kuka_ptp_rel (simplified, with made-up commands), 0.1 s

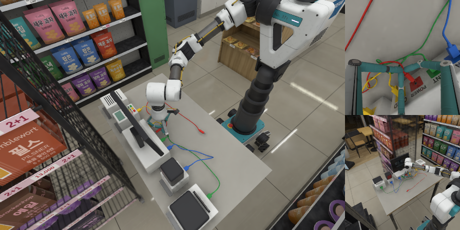R joints 56 23 -59 86 54 -99 29, 645 -117 19, 3 0 -100, 93 36 2, 0, tips 0 -4 166, 7 6 167, -6 -1 166. Torso joints 339. Base. Camera 831 341 801, -30 -52 -80, -82 56 -6

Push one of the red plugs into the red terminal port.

PTP_REL {A1 0.16, A2 -0.19, A3 -0.04, A4 -0.48, A5 0.01, A6 0.11, A7 -0.21}
GRIP(0.0)
